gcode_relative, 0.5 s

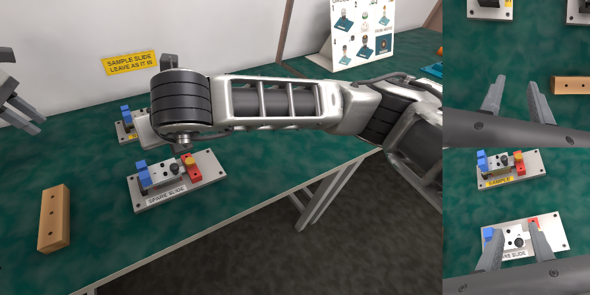R 438 65 994, 61 23 -76, 36 -93 0, 37. L 543 394 963, 6 -34 -94, -99 -16 0, 33. Base. Camera 120 -8 1285, 68 -7 -73, -10 -100 0

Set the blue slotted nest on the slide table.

T1 G91 G1 X2.9 Y-17.6 Z6.9
